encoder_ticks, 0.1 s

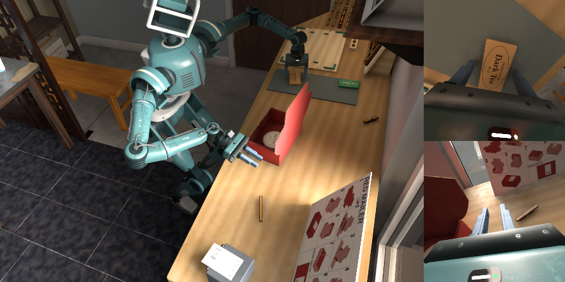R joints 72 62 -87 123 3 -62 87, 564 -242 134, 95 -1 -30, -1 -100 1, 26. L joints 74 77 -79 96 89 -83 -46, 430 437 30, 3 -7 -100, -90 -43 0, 84. Torso joints 305. Base. Camera 955 -978 1145, -43 53 -73, 83 54 -10
2870,2750,1063,3445,2083,1343,3035,26,2894,2929,1146,3144,3063,1102,1524,84,305,0,0,2048

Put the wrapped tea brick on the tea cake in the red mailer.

2870,2750,1062,3445,2083,1343,3036,26,2893,2928,1135,3142,3061,1113,1518,84,305,0,0,2048
